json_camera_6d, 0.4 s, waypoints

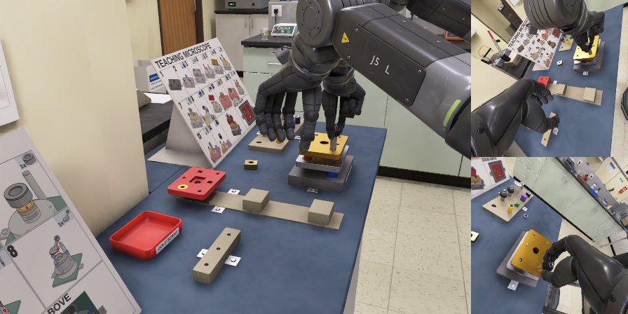R 212 -59 900, 2 92 39, 46 -36 81, 19, tips 14 28 124, 24 61 125, 6 64 125, -10 43 56, -22 42 51. L 95 -30 662, 2 92 40, 39 36 -85, 36, tips 15 -21 124, 21 -72 125, 4 -72 125, -13 -73 121, -27 -75 109. Base. Camera 439, -2 -92 -40
{"right": {"position": [0.212, -0.059, 0.900], "rotation": [-0.888, -0.161, 0.431, 0.459, -0.361, 0.812], "gripper": 0.019, "thumb": [0.014, 0.028, 0.124], "index": [0.024, 0.061, 0.125], "middle": [0.006, 0.064, 0.125], "ring": [-0.010, 0.043, 0.056], "little": [-0.022, 0.042, 0.051]}, "left": {"position": [0.095, -0.030, 0.662], "rotation": [0.922, -0.173, 0.346, 0.386, 0.359, -0.850], "gripper": 0.036, "thumb": [0.015, -0.021, 0.124], "index": [0.021, -0.072, 0.125], "middle": [0.004, -0.072, 0.125], "ring": [-0.013, -0.073, 0.121], "little": [-0.027, -0.075, 0.109]}, "base": [0.000, 0.000, 0.000]}

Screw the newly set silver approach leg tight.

{"right": {"position": [0.213, -0.059, 0.899], "rotation": [-0.970, -0.071, 0.234, 0.243, -0.389, 0.888], "gripper": 0.026, "thumb": [0.014, 0.024, 0.125], "index": [0.024, 0.066, 0.125], "middle": [0.007, 0.066, 0.126], "ring": [-0.010, 0.043, 0.056], "little": [-0.021, 0.041, 0.051]}, "left": {"position": [0.096, -0.030, 0.662], "rotation": [0.922, -0.173, 0.346, 0.386, 0.359, -0.850], "gripper": 0.036, "thumb": [0.015, -0.021, 0.124], "index": [0.021, -0.073, 0.125], "middle": [0.004, -0.073, 0.125], "ring": [-0.013, -0.072, 0.121], "little": [-0.027, -0.075, 0.109]}, "base": [0.000, 0.000, 0.000]}
